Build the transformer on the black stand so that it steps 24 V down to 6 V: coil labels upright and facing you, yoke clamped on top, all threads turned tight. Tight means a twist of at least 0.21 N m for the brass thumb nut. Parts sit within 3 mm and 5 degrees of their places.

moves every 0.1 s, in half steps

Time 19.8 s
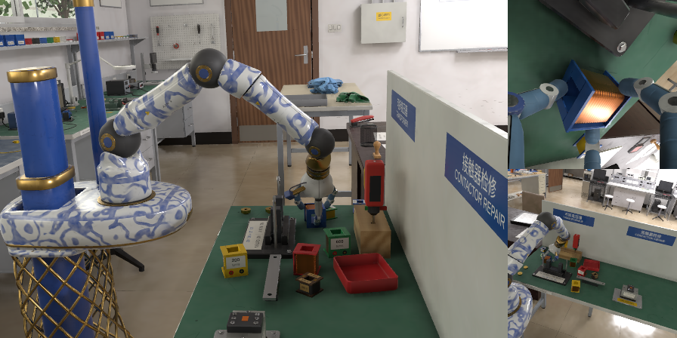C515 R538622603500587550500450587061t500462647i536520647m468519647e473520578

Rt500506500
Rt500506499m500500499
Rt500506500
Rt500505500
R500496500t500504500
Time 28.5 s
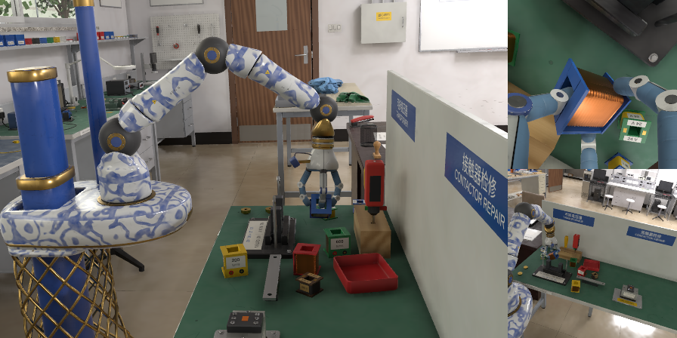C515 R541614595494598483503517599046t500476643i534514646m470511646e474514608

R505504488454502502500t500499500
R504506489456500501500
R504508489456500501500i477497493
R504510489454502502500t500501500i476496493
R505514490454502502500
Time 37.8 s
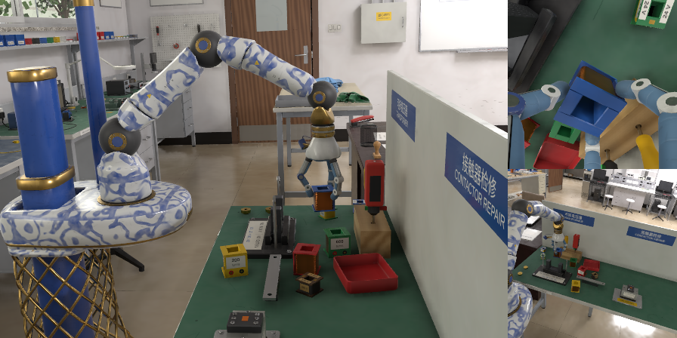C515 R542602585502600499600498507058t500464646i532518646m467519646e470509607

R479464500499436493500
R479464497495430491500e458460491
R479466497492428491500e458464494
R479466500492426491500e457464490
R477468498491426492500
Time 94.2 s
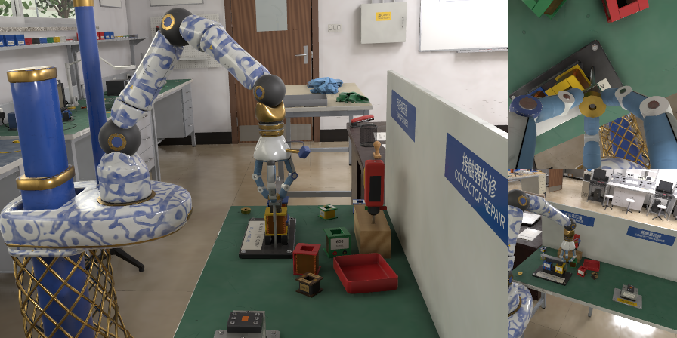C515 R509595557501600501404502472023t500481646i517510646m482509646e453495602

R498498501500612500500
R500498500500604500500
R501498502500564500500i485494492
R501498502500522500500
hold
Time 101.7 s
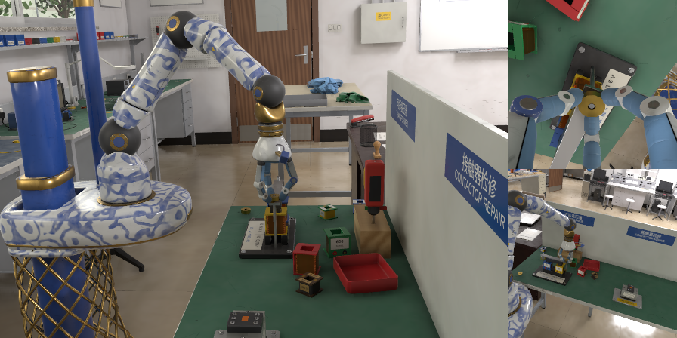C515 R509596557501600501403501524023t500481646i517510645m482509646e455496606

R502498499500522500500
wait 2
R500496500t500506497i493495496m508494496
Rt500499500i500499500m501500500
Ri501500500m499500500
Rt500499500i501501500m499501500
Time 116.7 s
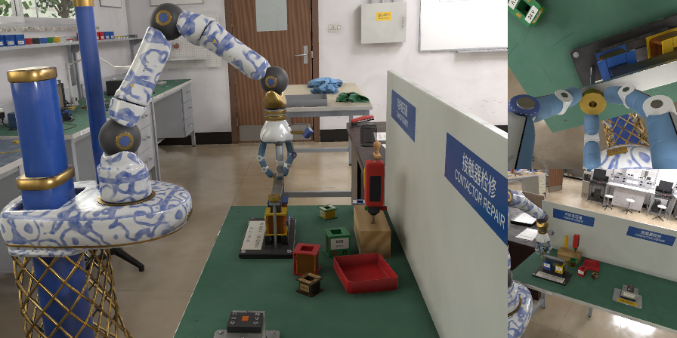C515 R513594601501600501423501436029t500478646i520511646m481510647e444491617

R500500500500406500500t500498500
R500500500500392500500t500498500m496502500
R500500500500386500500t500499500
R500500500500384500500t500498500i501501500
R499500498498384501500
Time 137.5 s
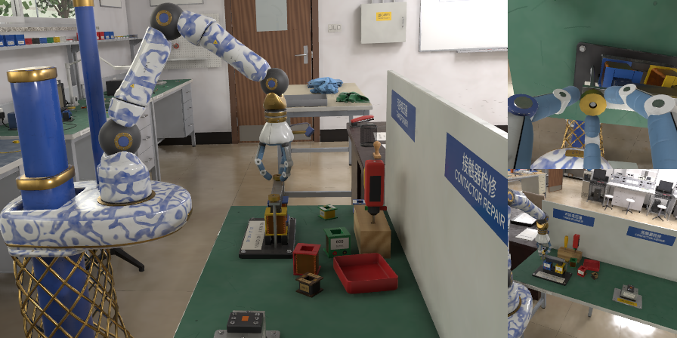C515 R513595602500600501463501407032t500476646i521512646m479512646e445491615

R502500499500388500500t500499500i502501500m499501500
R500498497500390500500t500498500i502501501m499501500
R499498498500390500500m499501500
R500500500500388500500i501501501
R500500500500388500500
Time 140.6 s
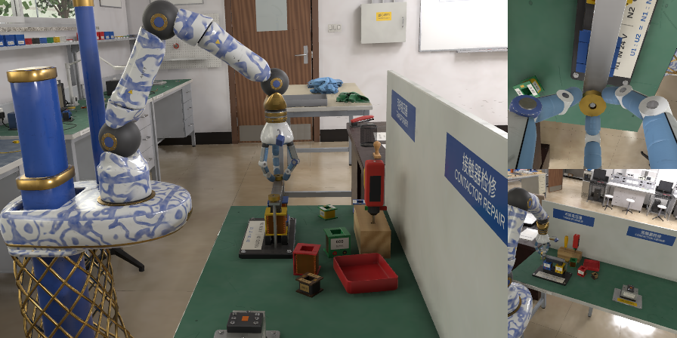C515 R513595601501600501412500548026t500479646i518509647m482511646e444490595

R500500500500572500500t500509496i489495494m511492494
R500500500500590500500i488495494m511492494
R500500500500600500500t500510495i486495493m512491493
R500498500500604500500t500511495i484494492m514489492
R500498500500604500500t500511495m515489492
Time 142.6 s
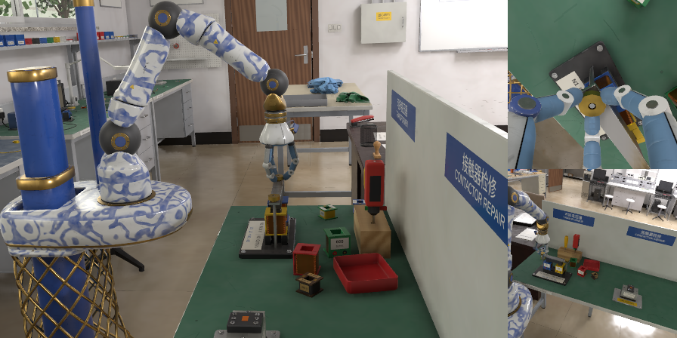C515 R513595601501600500532500405023t500480646i517509646m483510646e444490611

hold
R499498498500502500500
hold
R499498498500504500500t500515493i480494490m517487490
R499498498500528500500t500519491i476491486m521485486
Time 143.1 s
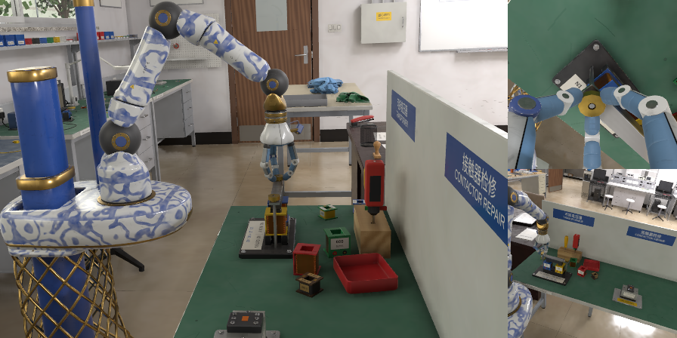C515 R513595601501600501521500402023t500480646i517508646m483510646e444490611

R497498500500556500500t500519490i475490485m522484485
R497498500500582500500e500502521
R497496500500598500500i475491485
R497496500500606500500
R499496498502606499500i473494485m520481485
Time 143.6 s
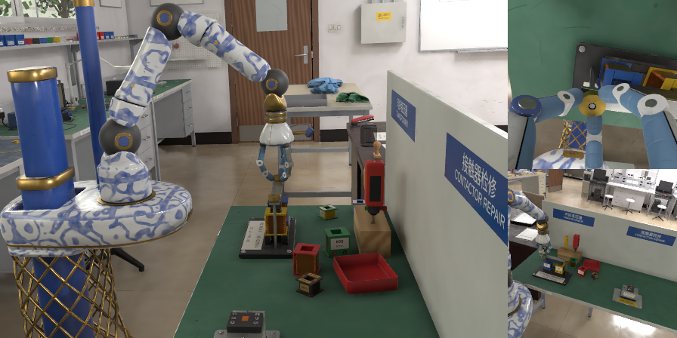C515 R513596601501600500447501415022t500481645i518505646m485512645e445491616

R500496500502606499500
R498496501500602500500i472499485m517477485
R498496501500586500500i471501485m516475484
R497496500500562500500i470503486m515472484
R497496500500534500500i470505486m513471484
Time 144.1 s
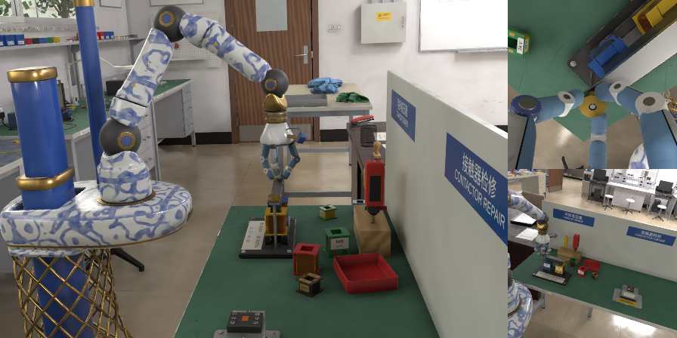C515 R513596601501600501401501483022t500481645i519501645m488516645e445492621

Ri470506486m512470484
Ri470508486m512469484
Rt501518491i469509486m512468484
Rt501513494i476505490m511475488
R498494501t500505498i493500498m505493497
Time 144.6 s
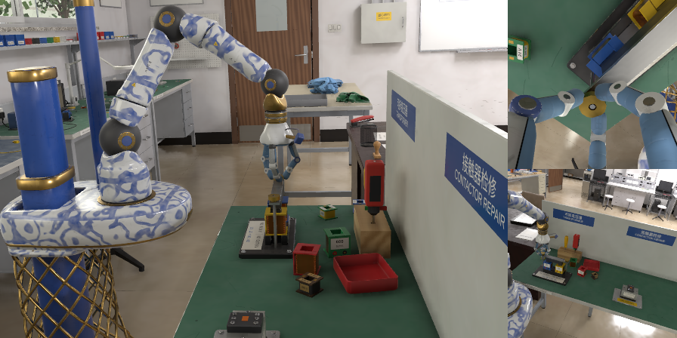C515 R513596601501600501401501487022t500481645i519501645m488516645e445492621

Rt500499500i501500500m499500500
R497494500t500499500i501501500m498500500
Rt500498500m497500500
Rt500498500i500502500m498500500
Rt500495500i504507500m494502500
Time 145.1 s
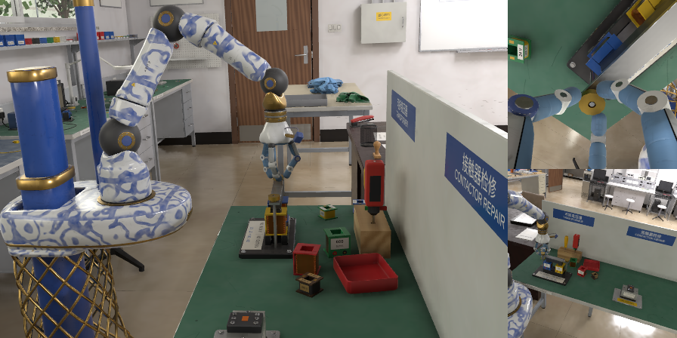C515 R513595601501600501401501488029t500477646i522502646m486517645e445492621

Rt500490500i509510500m490501501
Rt500492500i506512500m490499501
Rt500496501i503508501m492498501
R500496500t500501501i498505501m496497501
R500476500500498500500t500503500i493499499m504495499
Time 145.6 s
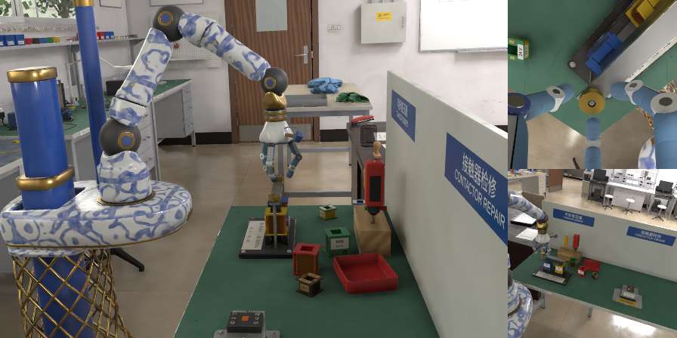C515 R513594601501600501401501487044t500470646i527515646m474515647e445492621

R500456497500490500500t500501500i498500500m500499500
R498448486499460498500
R499450474498426494500i502501501
R497460463498410494500
R496470459495406494500
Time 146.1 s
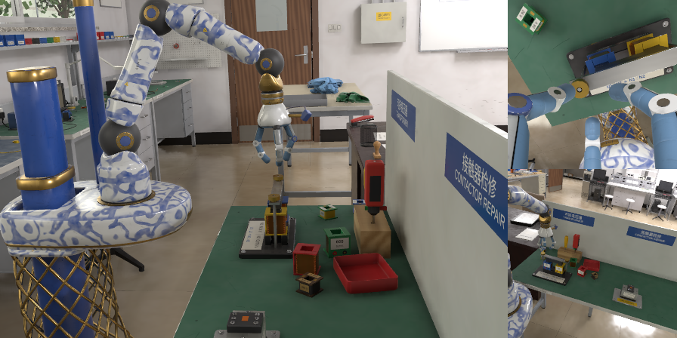C515 R513582596504600500418504442042t500470646i525514647m475515646e438487614

R498478457492406494500
R496484459490404495500
R496490459489404496500
R496494459488406495500
R496498459487406498500
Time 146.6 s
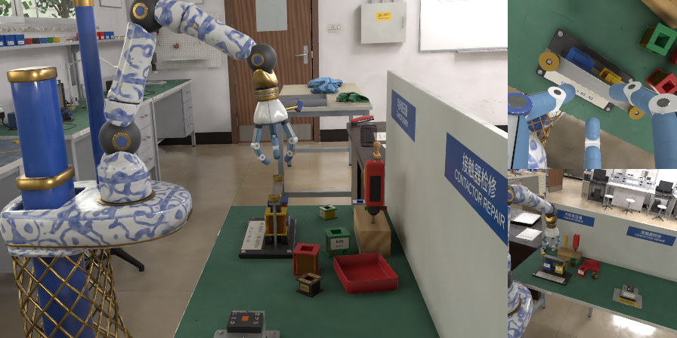C515 R512578583512599498505497400043t500470646i525515647m475515646e433485607

R495498457487404500500
R496500459486404502500
R493502458487404503500
R493504458487404506500
R495508460488404508500
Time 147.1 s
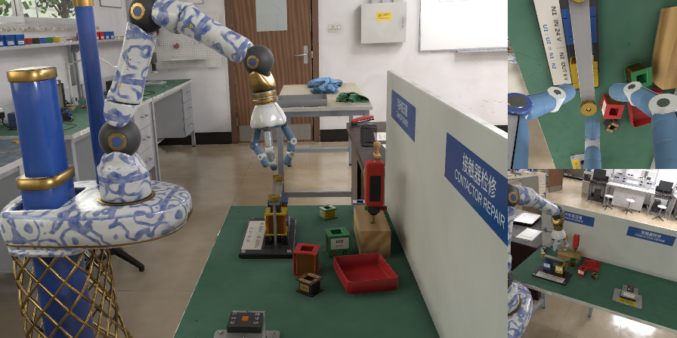C515 R510579571512599497582488445043t500470646i525515647m475515646e433485603

R495510460491404511500
R493514458492404512500
R495522460494404511500
R493528461496404511500e533516483
R495534467499410511500
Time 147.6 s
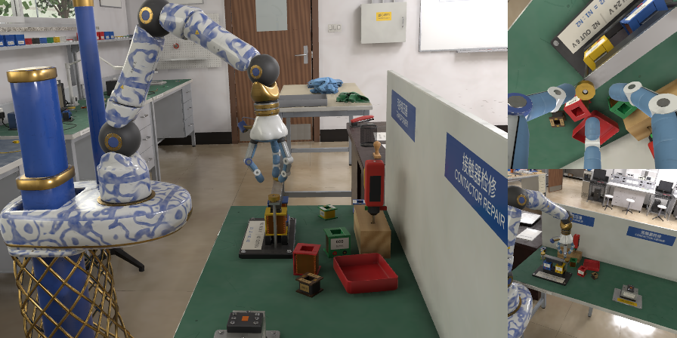C515 R509585560504600499594496533043t500470646i525515647m475515646e440488597

R496540474501418510500
R497544484501438507500
R499540496501462502500
R500524500500480500500
hold
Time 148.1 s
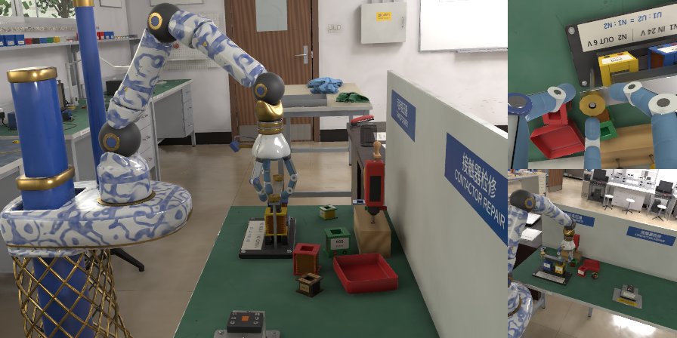C515 R508594558500600501573499569043t500470646i525515647m475515646e447492593

hold
hold
R500500500t500505500i495497500m504497500
R503504500500502500500t500511500i490494500m509495500
R504506499500504500500t500511500i489494500m510494500
R504504499500506500500t500506500i495497499m505497500
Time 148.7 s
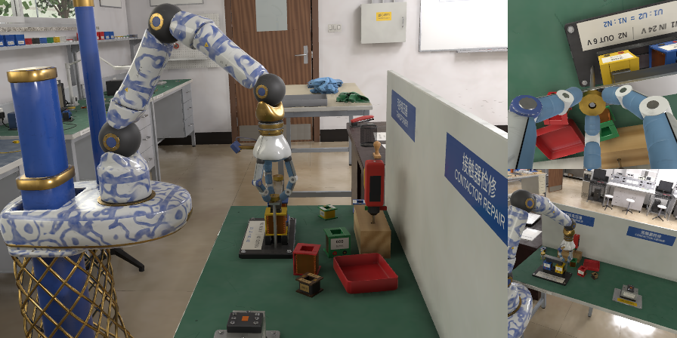C515 R509595558501600500574499567026t500479647i518510647m482511647e447492593

R502502499500510500500t500502498i496498497m504497497
R500502500500518500500t500507496i490495494m510494494
R500502500500534500500t500512494i483491491m515490491
R500500500500550500500i483492491
R500498500500574500500t500509496i485495493m511491494
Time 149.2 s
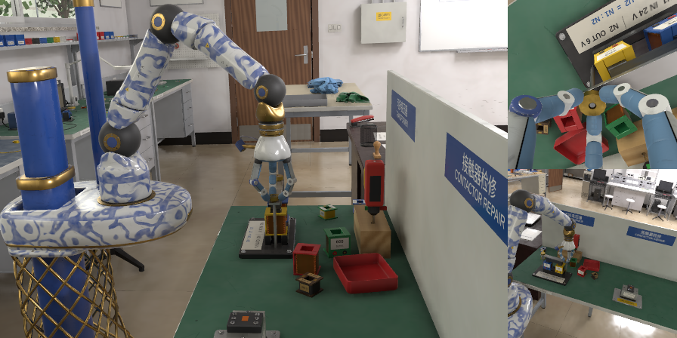C515 R509595558500600500592499539023t500481645i518506646m485512645e448492594

R500498500500596500500t500510495i483497492m511489493
R500498500500606500500i481497492m511487493
R500498500500608500500t500508496i484499493m508488494
R500498500499608498500t500507497i485501494m507488495
R500498500499600498500t500508497i483501494m508487494
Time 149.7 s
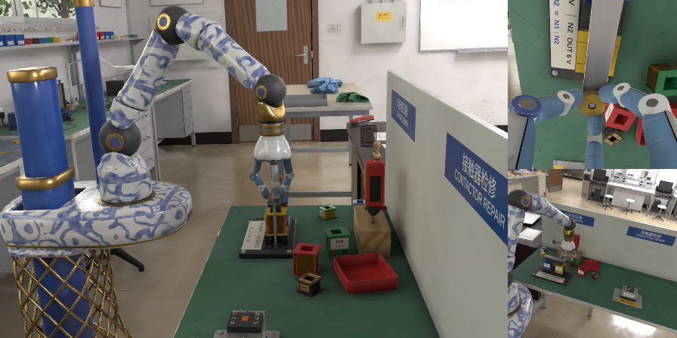C515 R509595558501600500583500444023t500481645i518506645m484513645e451493598

R499498498502562499500t500510496i481500493m510485493
Rt500510495i480500492m511484492
R499498498500504500500i480501492
Rm510483492
hold
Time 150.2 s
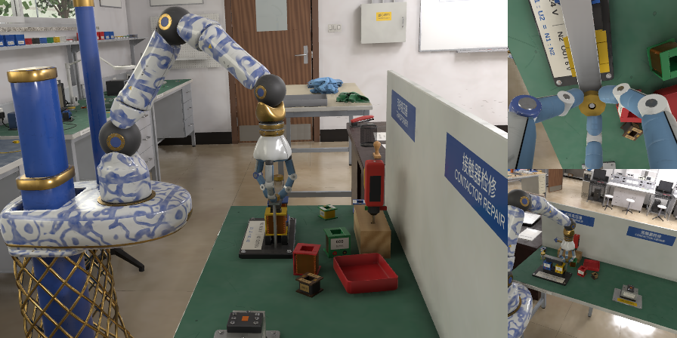C515 R509595558501600501572500430023t500481645i518506646m484512645e451494600

R499498498500506500500t500513494i477500489m513481489
R499498498500530500500t500517492i472497486m518479486e506502513
R497498500500556500500t500517491i472497485m519479485
R497500500500576500500m519478485
R497500500500588500500
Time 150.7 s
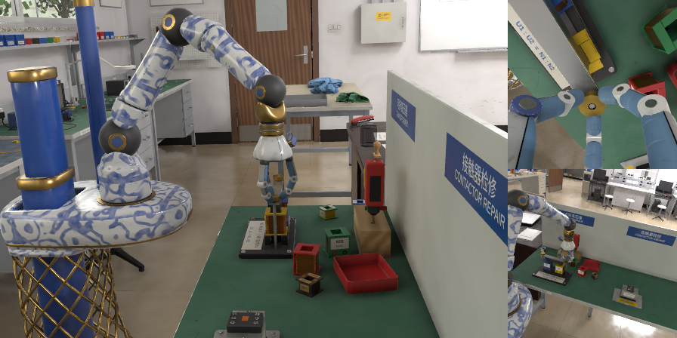C515 R509595558501600501541500409022t500482645i517506645m484512645e453495603

R497498500500594500500i471498485
R497498500500594500500
R497498500500596500500i471499484m518476484
R497498500500596500500
R497498500500596500500t501516492i470501485m517475484
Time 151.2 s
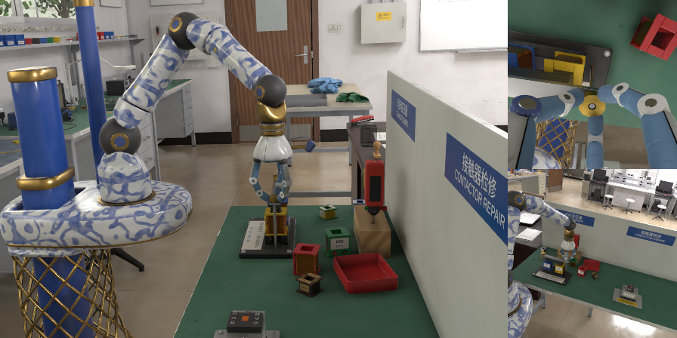C515 R509595557500600500447501415022t500481645i518505645m485514645e457497608

R497498503500592500500e515514529
R498498504500578500500t501518491i472499485m514472484
R500498503500562500500t501519491i474496486m512471485
R500498506500536500500t501520490i476497487m511469485
hold
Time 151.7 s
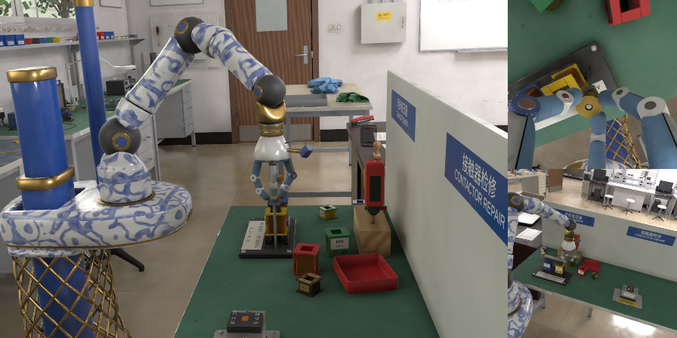C515 R509595556501600500411501454021t500480646i513508645m488515645e460500613

R499498508
Rt501521489i477500488m511468484
Rt501516493i484496492m510476489
Rt500506498i494500498m504494498
R502496509t500500499i504498501m499501500
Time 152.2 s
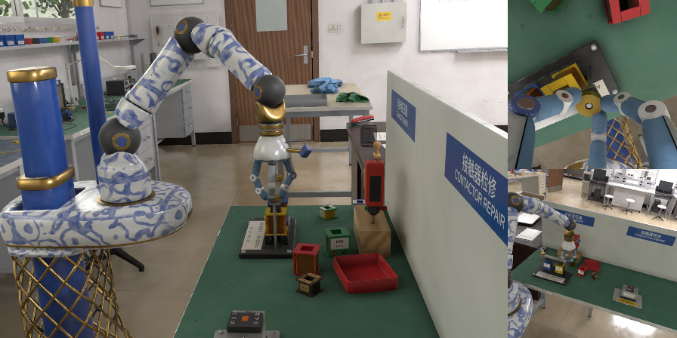C515 R509595557501600500411501454022t500479646i510513644m490516645e460500613

Rt500499499i504498500m498500500
Rt500498500i503498500m496499500
Rt500498500i503498500m496499500
Rt500494500i507500500m492501500
Rt500488500i515504500m486503501
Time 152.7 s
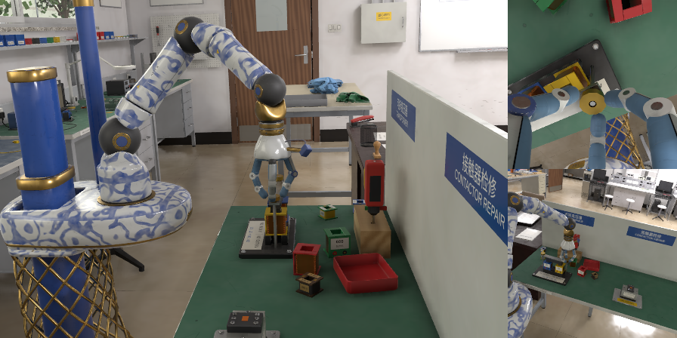C515 R509595558500600500411500454033t500474646i518514645m483517645e460500613

Rt500484501i523507500m482504502
R498496501t500482501i521509501m480506502
R497474500t500481501i517509501m481507501
R499452498499496498500t500481500i514509501m482508500
R496444493496476495500t500486500i512507501m485507500
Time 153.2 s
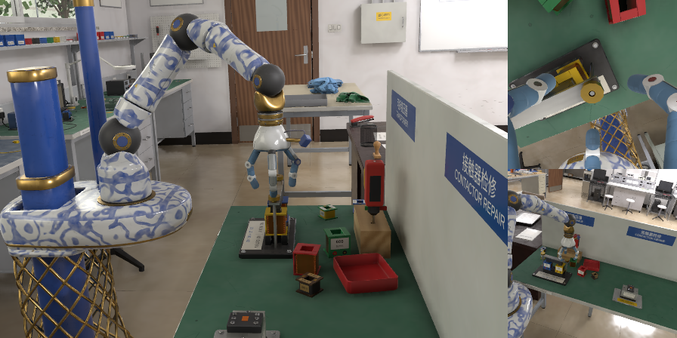C515 R509588557502600499413501451090t500445647i546526647m455526647e457498613

R495446485492454491500i508505500
R493454480490440488500
R490462477487434488500
R489468475484434490500
R491470474481434493500
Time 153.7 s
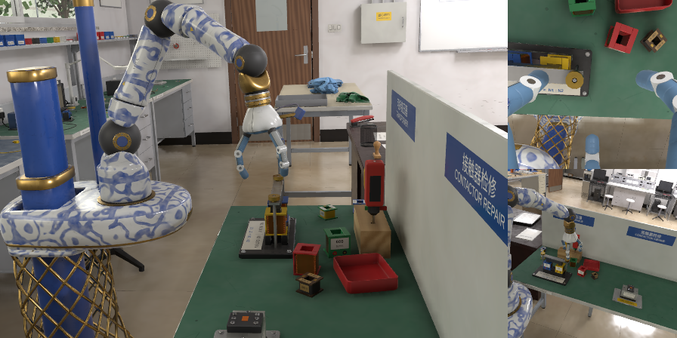C515 R507577551515598492455499410103t500440647i551530647m449530647e442489608

R492470472479436491500
R492472472481442493500
R492476478483458496500
R496482483487472498500
R497490490494486500500
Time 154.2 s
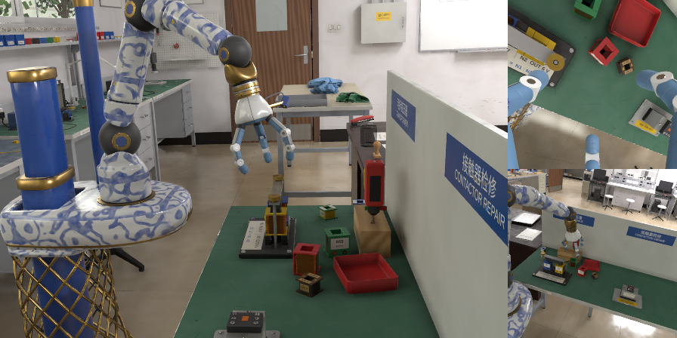C515 R505570545525596485496486401103t500440647i551530647m449530647e431484604

hold
R500500500500500500500
R501500502
hold
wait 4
R503516513501496504500t500508500i496497500m504498500
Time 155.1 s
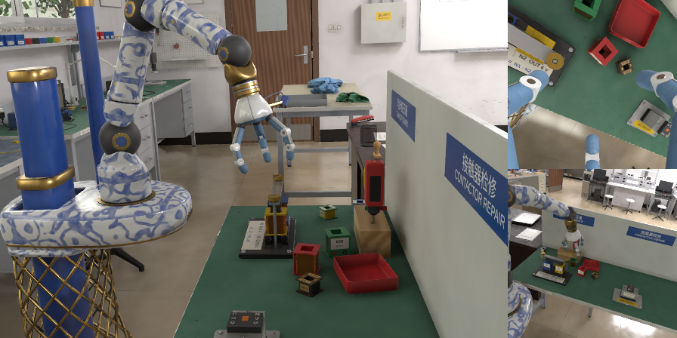C515 R505570545525596485497486401103t500441647i551530647m449530647e431484604

R507532526505492512500t500514500i491494500m509495500
R513548536508486519500i490494500m510495500
R517562544512480526500i490494500m510494500
R515572542515480527500i490494500m510494500e580538510
R512570535514482522500t500506500i490494500m510494500
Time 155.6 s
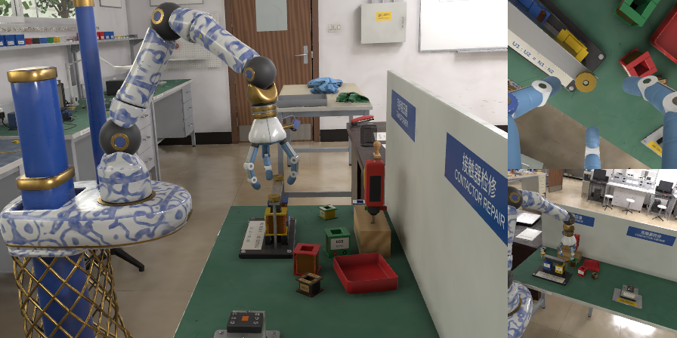C515 R508587556506600498514497401072t500454647i537521647m462522647e446491606

R506556519507488515500t500511500i489494500m511494500
R501540504504494507500t500512500i489494500m511494500
R500522500t500512500i495497500m505497500
Rt500506500i495497500m505497500
Ri499500500m502499500
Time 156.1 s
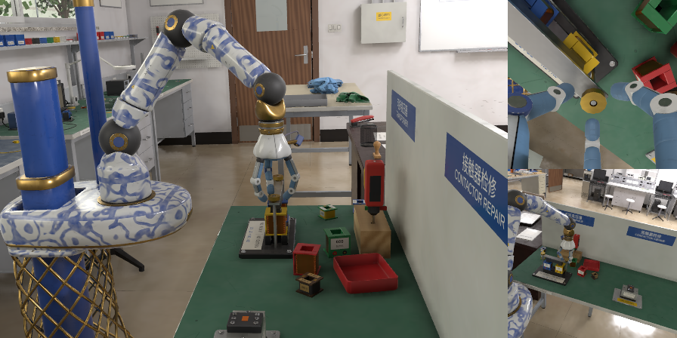C515 R509594558500600500518500402045t500470647i526515647m473515647e454495606

Rt500505498i491495497m509495497
Rt500502500i498499500m502499500
Rt500506499i493496498m507496498
R500500500t500503501i499499501m502499501
R500502500t500508501i494496501m507496501
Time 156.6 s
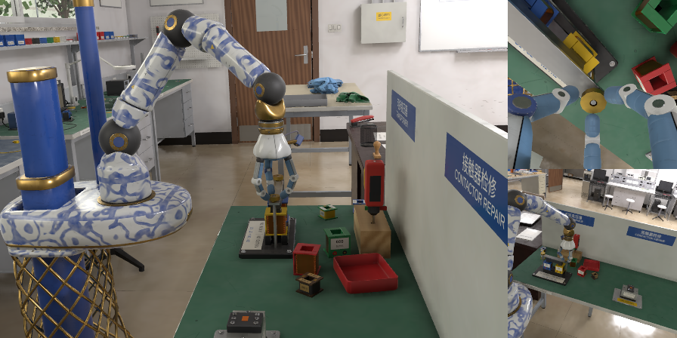C515 R509594558501600500518500402031t500475646i520512646m480512646e454495606

R502506499500502500500t500508501i494497501m505497501
R502506499t500507497i491495496m509495496
R500504500500506500500t500511493i484491490m517490489
R500504500500510500500t500517489i477487484m525486483
R500502500500524500500t500515492i479489487m522488487
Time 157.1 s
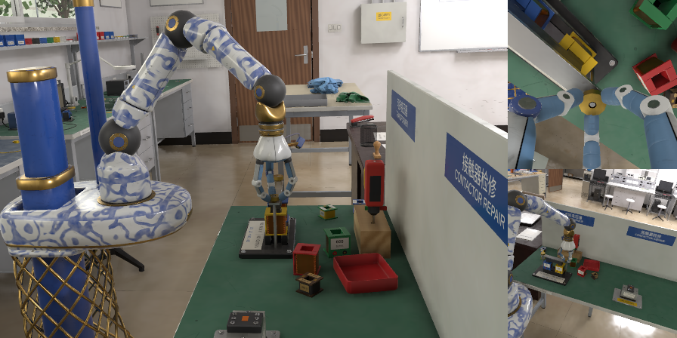C515 R509595557500600500511500401022t500481645i517509645m483509645e455496606

R500500500502546499500t500511495i484492492m516492492
R503500500502564499500t500512495i482492491m516491491
R503500500500574500500t500514493i478492488m517487489
R503500500500578500500t500517491i474493486m517483487
R500498500500576500500t500511495i481500492m510484492
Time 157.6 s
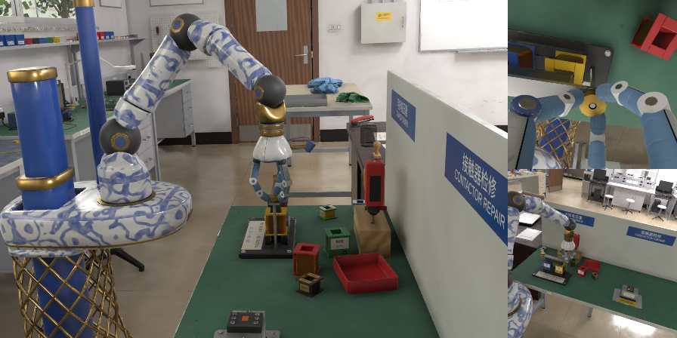C515 R509596558501600501449501414022t500482645i519501644m488516645e457498609

R500498500500568500500t500512494i478502491m511479490e515514524
R499498498500556500500t500514493i475504489m512475488
R497498500500538500500t500516492i472504488m513471486
R497498500500518500500i473507488m511468485
Ri474510490m510467485
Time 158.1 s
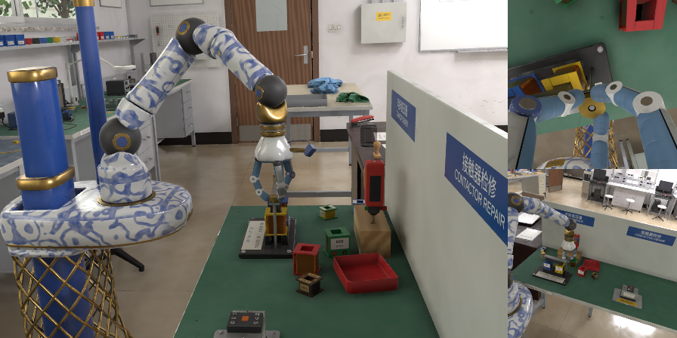C515 R510596557501600501422501437021t500482645i516498643m490518644e460501613

Rt501517491i475512490m510465484
Rt501517491i475513490
Rt500509496i487505495m507482493
Rt500499500i500499500m501500500
Ri501500500m499500500
Rt500499500i501502500m498500500
Rt500499500m497500501
Rt500498499i500503499m496500500
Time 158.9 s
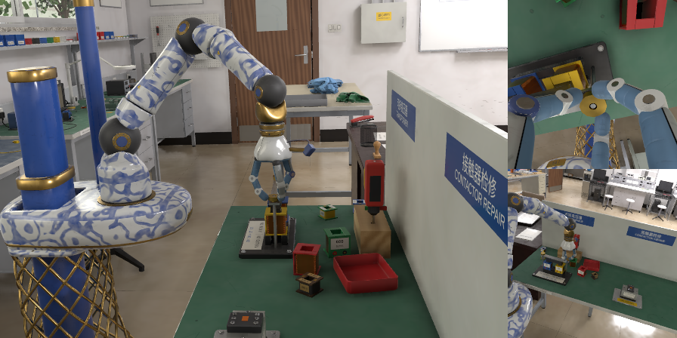C515 R509596558501600501422501438027t500479645i520497643m489520644e460501613

Rt500490500i509510501m488502501
Rt500487501i511518502m485499501
Rt500491502i512519503m487498502
Ri504512502m492497501
Ri500504502
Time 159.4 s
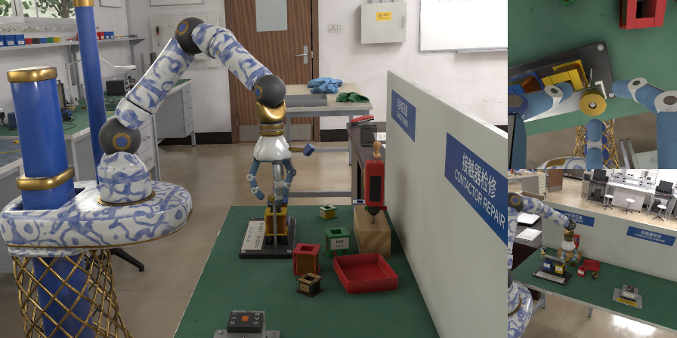C515 R509595558501600501422501438051t500467646i531516646m473518646e460500613

Ri497500501
hold
Ri499500500
Rm499499500
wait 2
Rt500505500i495497500m505497500
Rt500511500i490494500m510495500
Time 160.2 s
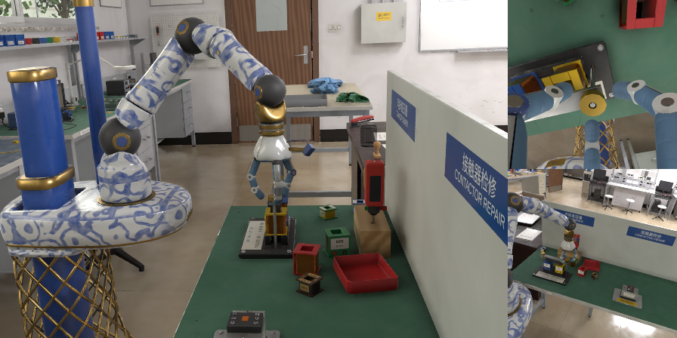C515 R509595557501600501422501438048t500468647i528516647m472516646e460500613

Rt500512500i489494500m510494500
R500502500t500512500i489494500m510494500
Rt500502499i496498498m503498499
Rt500508496i489494494m510494495
Rt500515492i481489488m518490489
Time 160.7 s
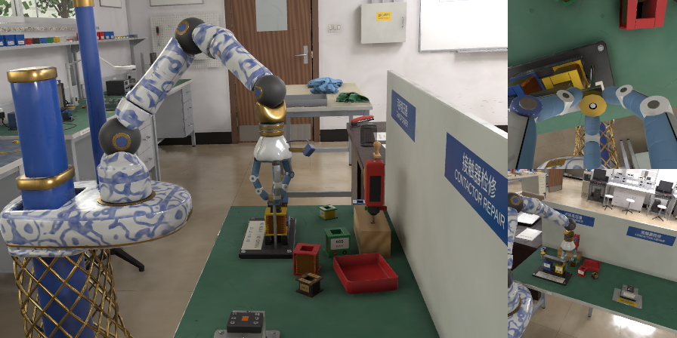C515 R509596557501600501422501438025t500479646i518510646m482510646e460501613

Rt500520490i476486485m524487485
R499498498500502500500
hold
hold
R498498501500504500500t500519490i477487485
